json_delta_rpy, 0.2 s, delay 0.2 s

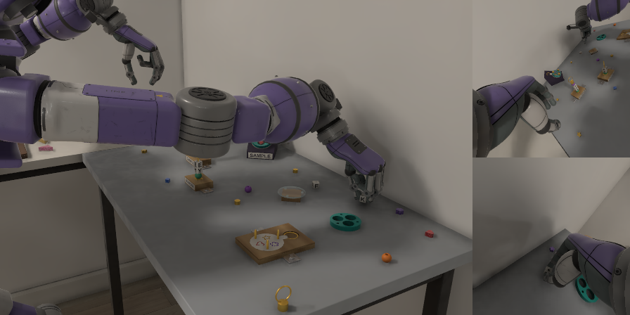R 741 -286 821, 17 6 -98, 35 -94 1, 3, tips 15 33 124, 16 57 125, 6 44 72, -10 41 64. L 450 235 1002, 0 0 -100, -92 39 0, 31, tips 15 -24 124, 24 -70 125, 7 -70 126, -10 -40 66. Base. Camera 98 -922 1214, 45 83 -34, 88 -47 0

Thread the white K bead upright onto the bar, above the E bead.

{"right": {"position": {"x": -22.1, "y": 19.7, "z": 17.8}, "rotation": {"roll": -0.1, "pitch": -0.1, "yaw": 6.5}, "grip": 0.00, "middle": {"middle_x": 0.0, "middle_y": 0.0, "middle_z": -1.0}}}
